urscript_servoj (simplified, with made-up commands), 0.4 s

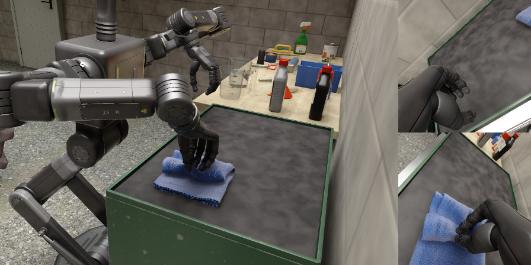R joints -43 106 52 106 130 -65 -52, 408 -300 49, 1 1 -100, 28 96 1, 0, tips 15 36 126, 22 51 126, 8 51 127, -13 47 122, -28 49 109. L joints 120 32 -81 132 87 -93 92, 333 48 124, -3 0 -100, -99 16 3, 30, tips 15 -24 125, 21 -69 125, 4 -70 125, -12 -70 121, -27 -72 109. Torso joints 257. Camera 581 -944 438, -22 88 -42, 96 27 7
right: servoj([-0.7582, 1.8546, 0.9151, 1.8539, 2.2649, -1.1319, -0.8994])
right: rq_move(255)
right: set_thumb([0.015, 0.036, 0.126])
right: set_index([0.022, 0.051, 0.126])
right: set_middle([0.008, 0.051, 0.127])
right: set_ring([-0.013, 0.047, 0.122])
right: set_little([-0.028, 0.049, 0.109])
left: servoj([2.1022, 0.5544, -1.4114, 2.3086, 1.5179, -1.6228, 1.6117])
left: rq_move(174)
left: set_thumb([0.015, -0.024, 0.125])
left: set_index([0.021, -0.069, 0.125])
left: set_middle([0.004, -0.070, 0.125])
left: set_ring([-0.012, -0.070, 0.121])
left: set_little([-0.027, -0.072, 0.109])
set_torso([0.257])

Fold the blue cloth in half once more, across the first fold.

right: servoj([-0.7689, 1.8518, 0.9069, 1.8584, 2.2582, -1.1174, -0.9081])
right: set_thumb([0.020, 0.076, 0.105])
right: set_index([0.018, 0.029, 0.115])
right: set_middle([0.005, 0.039, 0.120])
right: set_ring([-0.013, 0.048, 0.122])
left: servoj([2.1021, 0.5556, -1.4111, 2.3094, 1.5180, -1.6228, 1.6113])
left: set_little([-0.028, -0.072, 0.109])
